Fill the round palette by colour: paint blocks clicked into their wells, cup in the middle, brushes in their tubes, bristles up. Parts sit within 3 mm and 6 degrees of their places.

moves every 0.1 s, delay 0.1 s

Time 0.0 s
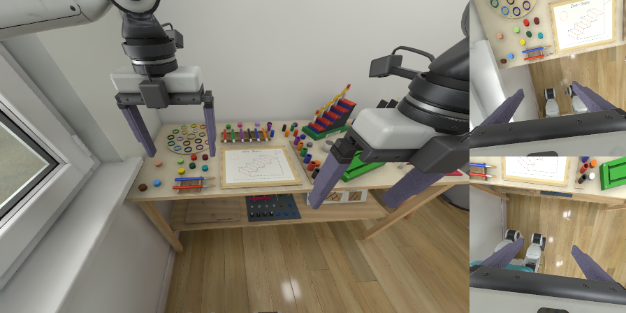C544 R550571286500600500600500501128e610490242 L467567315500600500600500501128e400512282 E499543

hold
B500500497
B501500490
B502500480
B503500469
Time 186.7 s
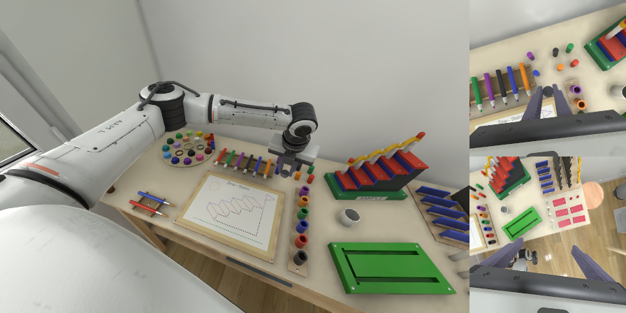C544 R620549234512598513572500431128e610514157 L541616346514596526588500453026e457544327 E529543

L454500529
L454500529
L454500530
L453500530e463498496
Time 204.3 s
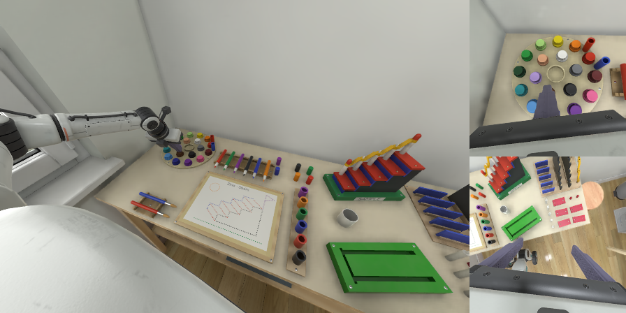C544 R620551234512598513572501431128e610516158 L429630394506588546599500486000e384548305 E529543

L500509500
L500503500
L500502500
hold
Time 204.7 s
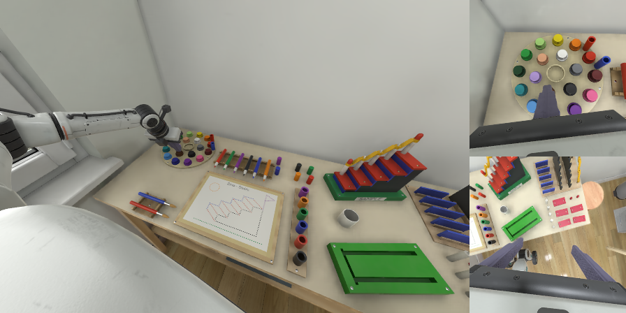C544 R620551234512599513572500431128e610515157 L429629392506590544599500486000e384547303 E529543

hold
hold
L500494500500500500540
L502485499500500500540
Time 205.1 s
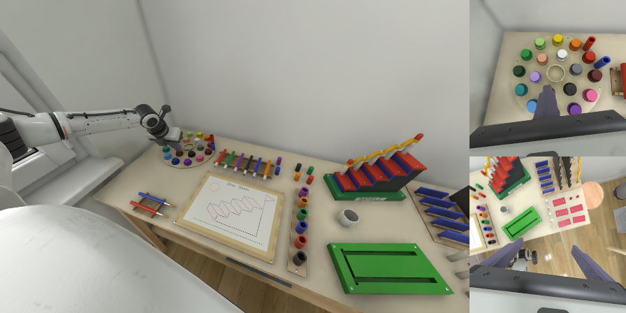C544 R620551234512599513572500431128e610515157 L429629392506590544599500486000e384547304 E529543

L510476496500502500540
L519473490500503500540
L531480483500504500526e501495503
L542489478500505500500e505496506
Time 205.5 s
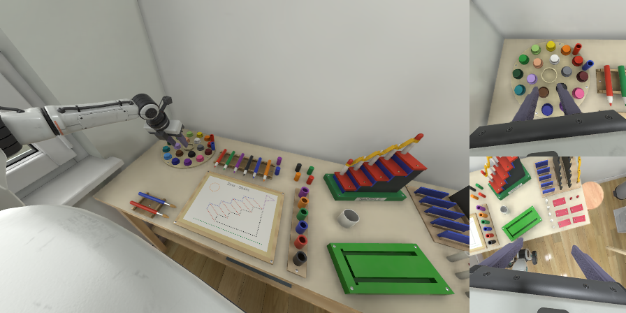C544 R620551234512599513572500431128e610515157 L435619389508590544599500483056e383546302 E529543

L547496476500505500500e509498510
L547500474499506500500
L548501474499507500500
L548501475500507500500
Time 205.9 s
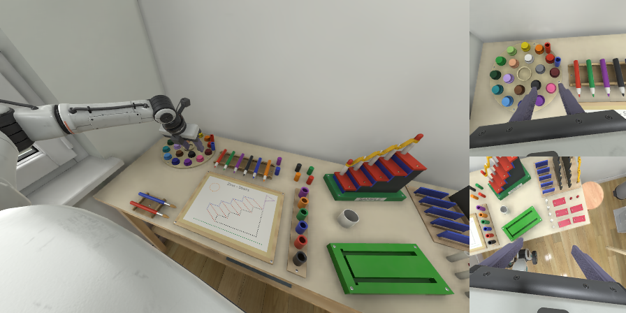C544 R620551234512599513572500431128e610516157 L456617378511590543597500474056e386545306 E529543

L547500475500508500500
L547500475499508499500
L547500475499508499500e525500518
L548500475500509500500e526499518
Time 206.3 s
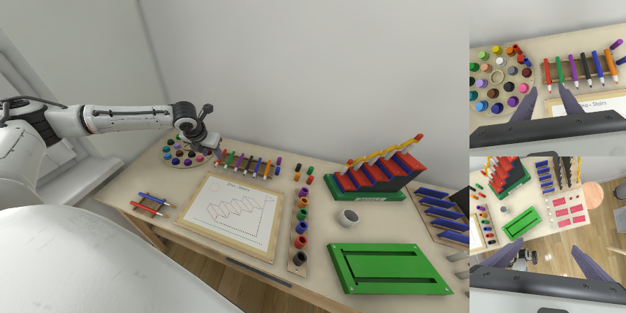C544 R620551234512598513572500431128e610516157 L477617367516590541593500463056e395547313 E529543

L547500475500509500500e530500518
L547501474500509500500
L547500475500509500500
L548500475500509499500
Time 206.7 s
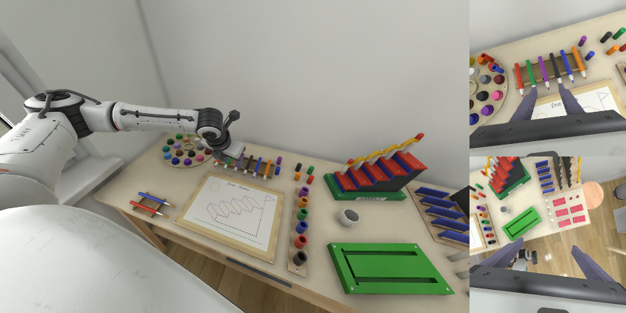C544 R620550234512599513572500431128e610515157 L498617355521590538587501451056e408546321 E529543

L547500475500509499500
L547500475500509500500e540500511
L548500475500509500500
L548500475500509500500
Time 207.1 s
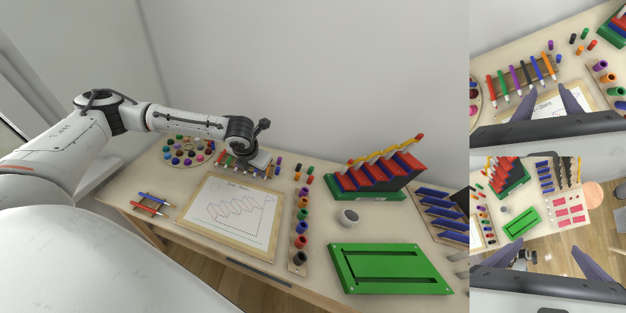C544 R620551234512599512572500431128e610515157 L519617344526590535580501440056e425548327 E529543

L547500475499509500500
L547500475499509499500e541500501
L547500475500508499500
L547499475500508499500
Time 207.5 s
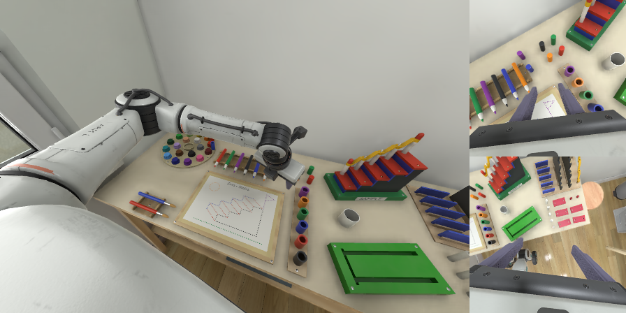C544 R620550234512599513572500431128e610515157 L541616333531590531571500429056e444548329 E529543

L547500474500508499500
L547500475500508500500
L547500475500507500500e543500486
L547500475500506499500e543498483
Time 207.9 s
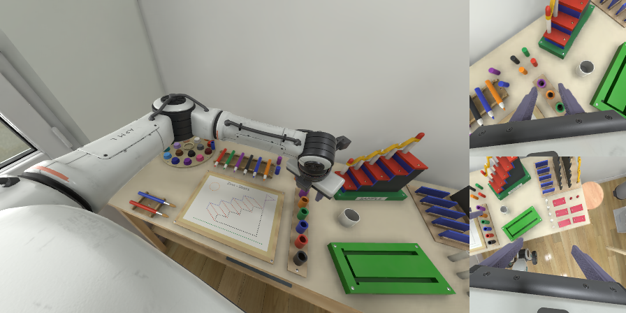C544 R620550234512599512572500431128e610515157 L562616322534590527562500421056e464549325 E529543

L547500475501506499500
L545500476501506499500
L539500479500505499500
L532500483
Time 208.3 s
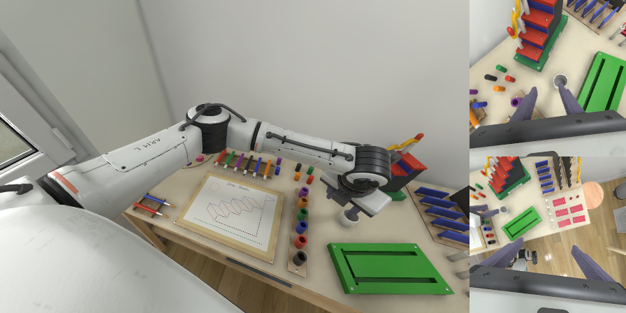C544 R620551234512599513572500431128e610515157 L582617311536590524555500416056e483550316 E529543

L522499489500502499500
L512499494
L505500498
hold
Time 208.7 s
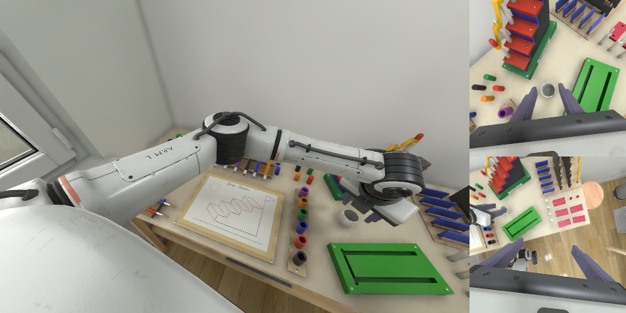C544 R620551234512599513572500431128e610515157 L590617306537590523553500415056e492551309 E529543

hold
hold
hold
L500509501
L499518501
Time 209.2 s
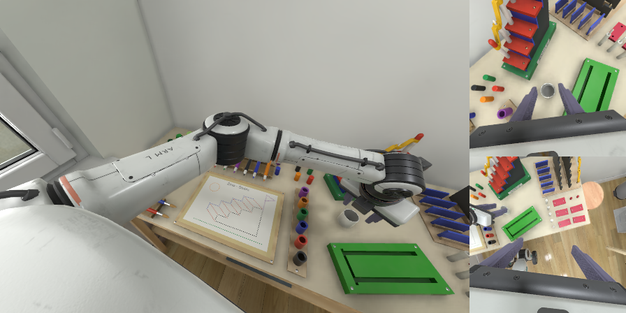C544 R620551234512599513572500431128e610515157 L590617306538590523553500415056e492551309 E529543

L499523501e501508498
L499523501
L499519500
L500512500
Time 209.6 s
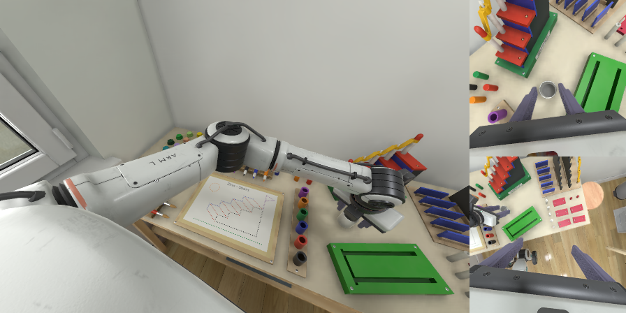C544 R620551234512598513572500431128e610516157 L590628307538590523553500415056e492556308 E529543

L500505500
hold
hold
L500500500
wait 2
L500500500500500501497
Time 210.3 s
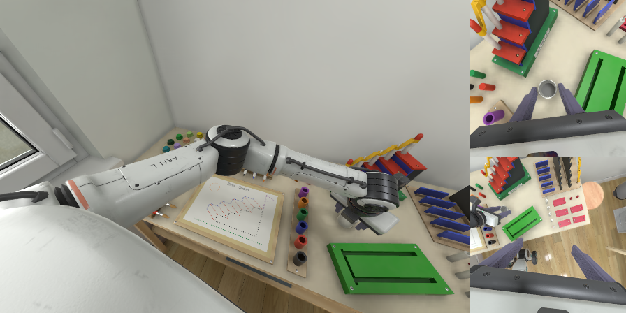C544 R620551234512599513572500431128e610516157 L590630307538590523553500415056e492557308 E529543

L500500500500500501496
hold
hold
L500500500500500500497
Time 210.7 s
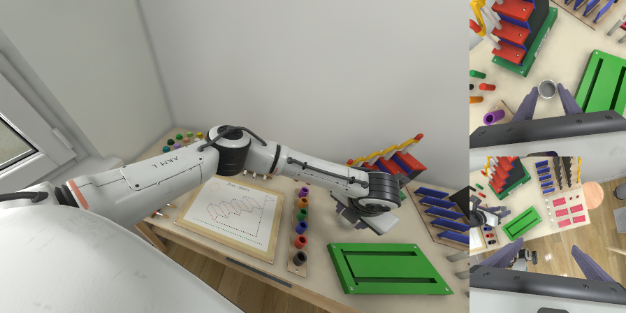C544 R620551234512599513572500431128e610516157 L590630307537590523553500415052e493557308 E529543

hold
L500500500500500500497
hold
L500500500500500500497
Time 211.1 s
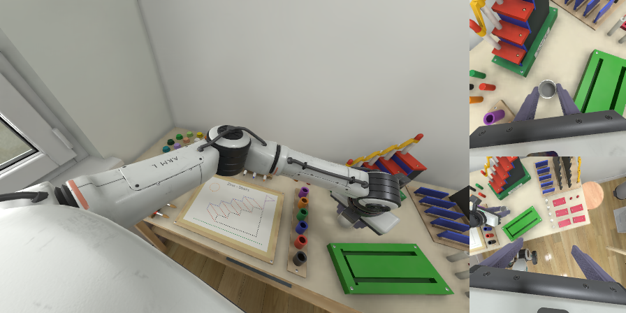C544 R620551234512599513572500431128e610516157 L590630307537590523553500415045e493557308 E529543

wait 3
L500496500
L500488500
L497478502
L490469506
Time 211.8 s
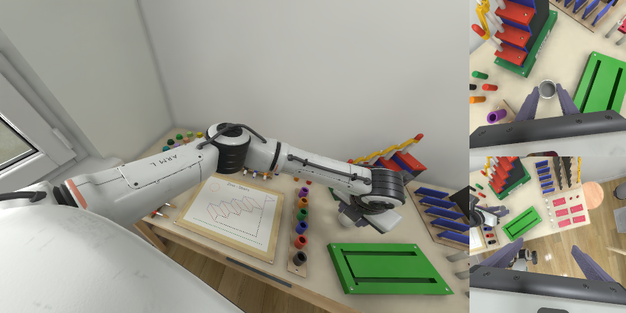C544 R620551234512599513572500431128e610516157 L590626307537590523553500415045e493556308 E529543

L479468514
L467476522e466485526
L459486526e459489527
L455494528500500500500e454495525
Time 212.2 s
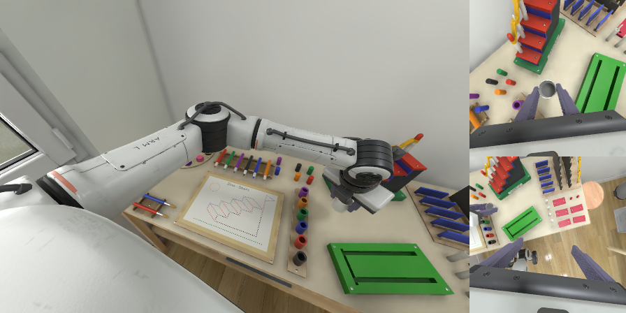C544 R620551234512599513572500431128e610516157 L579614314537590523553500415045e483550316 E529543

L454498529e453499521
L454500529e452499517
L454501529e453498513
L454501529e451497510
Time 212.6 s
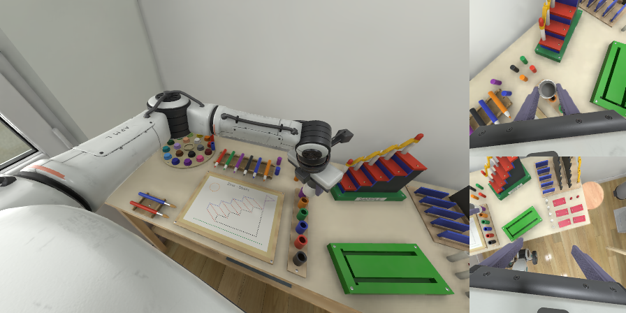C544 R620551234512599513572500431128e610516157 L558613327538590523553500415045e462548326 E529543

L454501529
L454500529
L454500529
L454501528
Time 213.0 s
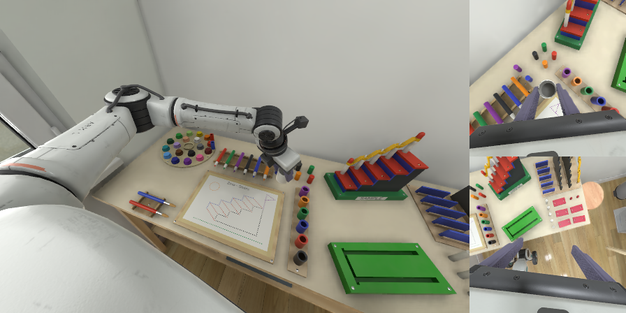C544 R620549234512598513572500431128e610514157 L538611340538590523553500415045e440546329 E529543

L455501529e456497493
L455500529e460495491
L455500529e461495489
L454501529
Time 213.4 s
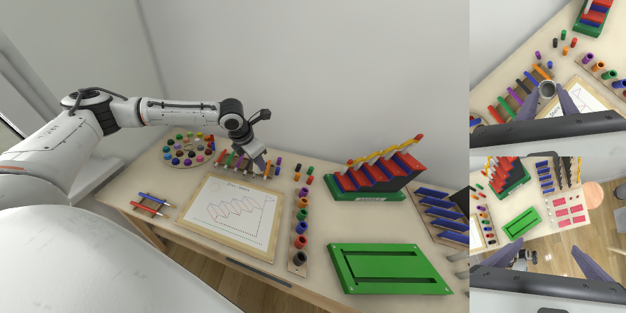C544 R620551234512598513572500431128e610516157 L517613353538590523552500415045e420547326 E529543

L454500530
L454500529
L455500529
L455500528
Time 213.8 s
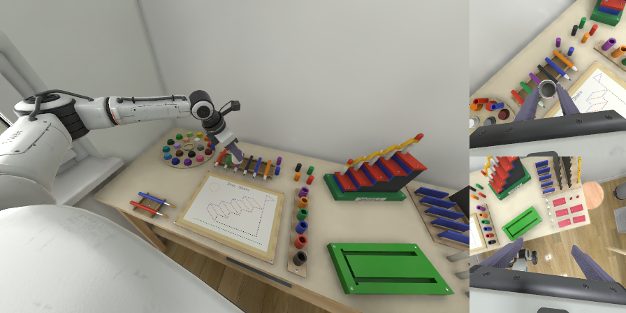C544 R620551234512598513572500431128e610516157 L497613366538590523553500415045e405547320 E529543

L454500529
L454499529
L454500529
L454500529e490497493
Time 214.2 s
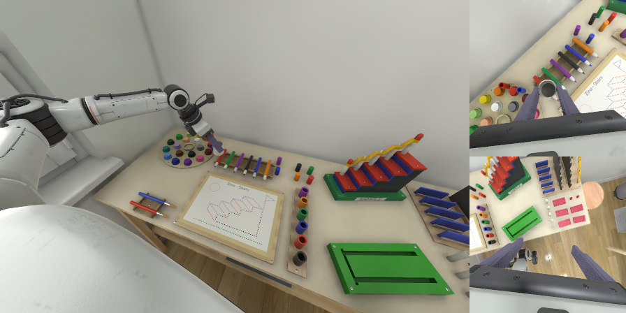C544 R620551234512599513572500431128e610516157 L476613378538590523553500415045e396547314 E529543

L454500529e493495495
L455500529
L455501529
L454503529
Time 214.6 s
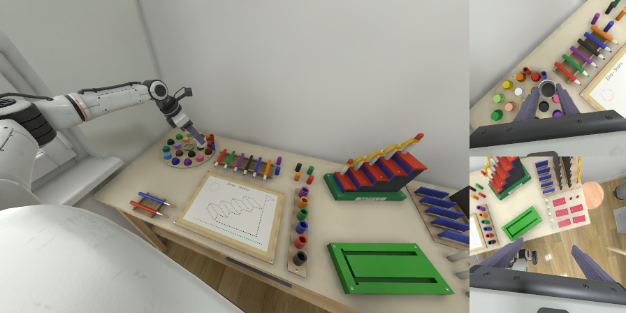C544 R620551234512598513572500431128e610515157 L456613391538590523553500415045e392546312 E529543

L459508526
L469514521
L480516513
L490513506
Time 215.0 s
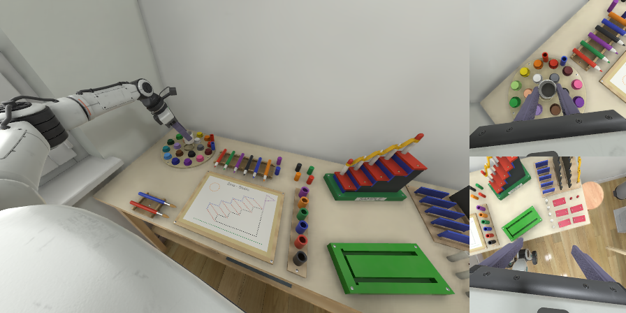C544 R620551234512598513572500431128e610515157 L440617401538590522552499415045e395548314 E529543

L497508502
L499503501
hold
L500500500
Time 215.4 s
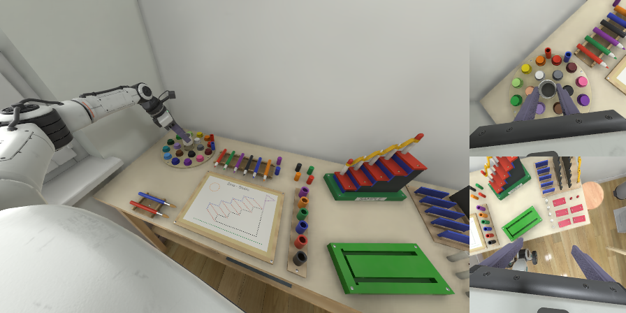C544 R620551234512599513572500431128e610515157 L438620403537590523553500415045e396550314 E529543

hold
hold
L499506499
L498513499
L498514499
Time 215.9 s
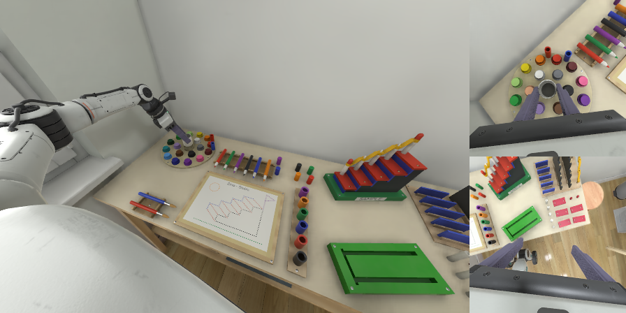C544 R620551234512599513572500431128e610515157 L438622402537590523553500415045e396550314 E529543

L500511500
L500509500
L501507500
L500504500
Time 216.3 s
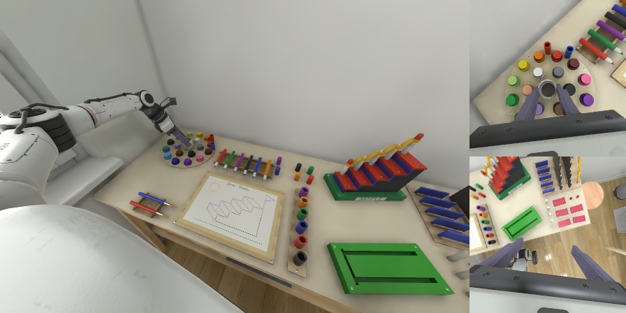C544 R620551234512599513572500431128e610515157 L438627402537590523553500415045e397552314 E529543

hold
hold
L500501500500500500512
hold
hold
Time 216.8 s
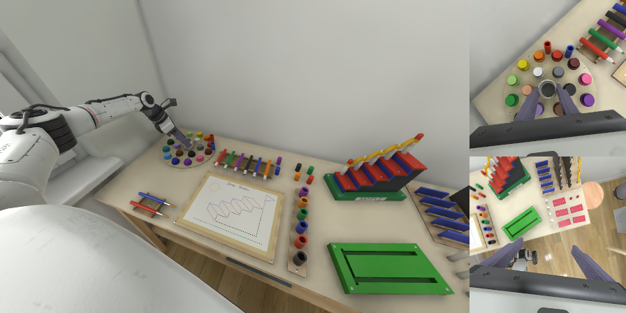C544 R620551234512598513572500431128e610515157 L438627402537590523553500415049e397552315 E529543

L500500500
hold
L500495500
L500490500
L500484500
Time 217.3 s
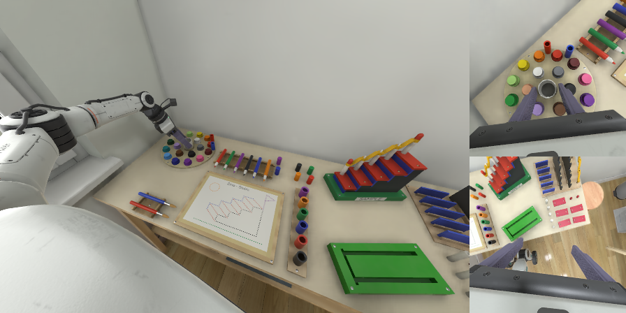C544 R620551234512599513572500431128e610515157 L438627402537590523553500415057e397552314 E529543

L500481500
L500485500
L500492500
L500496500
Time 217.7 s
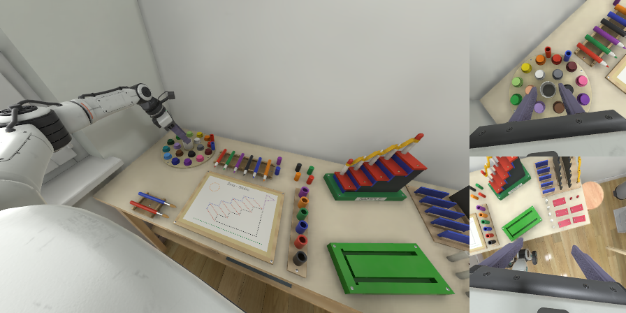C544 R620551234512599513572500431128e610515157 L438620402537590523553500415057e396550314 E529543

hold
hold
hold
L498501492500500500471
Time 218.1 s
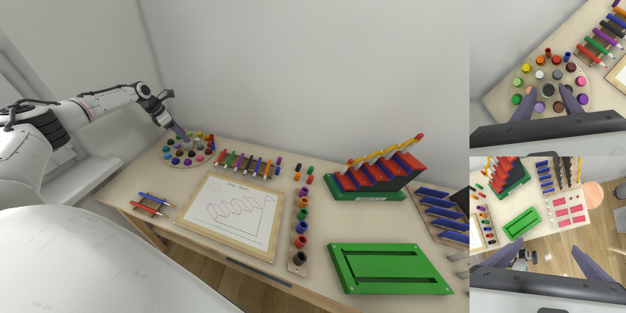C544 R620551234512599513572500431128e610515157 L438619402537590523553500415057e396549314 E529543

L496501482500501501500e483493487
L492500470498504503500
L490499460496508505500
L489500455495511508500
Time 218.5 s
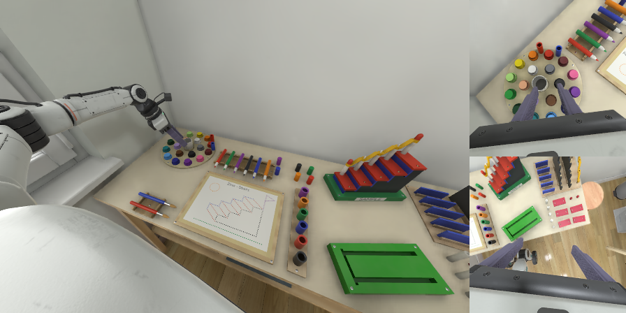C544 R620551234512599513572500431128e610515157 L435619392535591520549501413040e389547309 E529543

L489500454495513511500
L490500456495514512500
L490500460495515512500
L491500463495515512500
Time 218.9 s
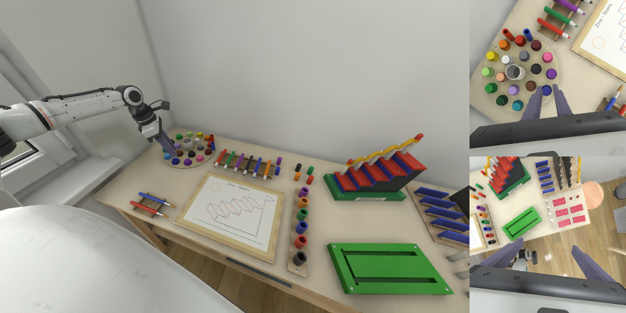C544 R620551234512599513572500431128e610516157 L431619373522597509531501405028e382545301 E529543

L491500464496514512500
L491500464497514512500
L492501465498514512500
L492501465498514513500
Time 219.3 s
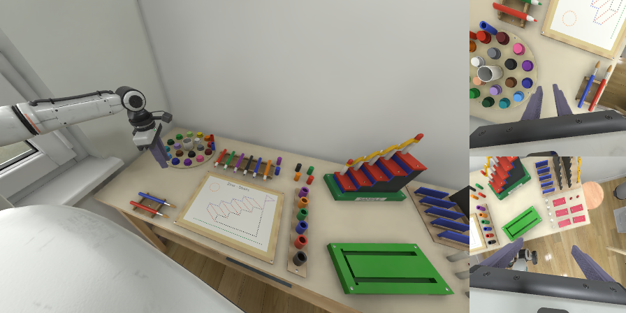C544 R620551234512599513572500431128e610515157 L426619357505600501509501400028e378544297 E529543

L491500464499514513500
L491500463500514512500
L491500462501514512500
L490500459501514512500
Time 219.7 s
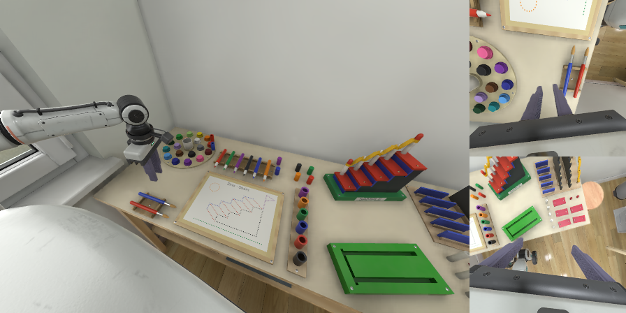C544 R620551234512599513572500431128e610515157 L423619340486599503487501401028e375543292 E529543

L489501456501513512500
L490501459502511510500
L492502466502508507500e493500487
L494505478500505504500
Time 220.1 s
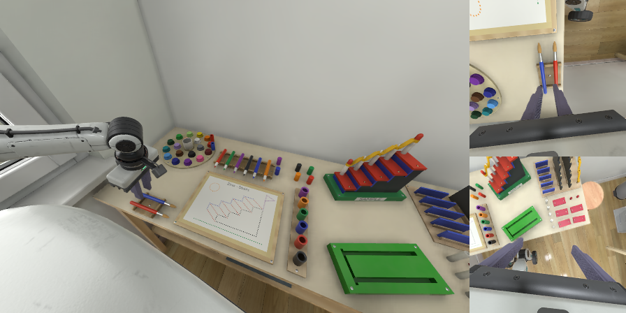C544 R620551234512599513572500431128e610515157 L418619322471595511469501405028e371541285 E529543

L497506489500503502500
hold
L501501499
L501500500499500500500
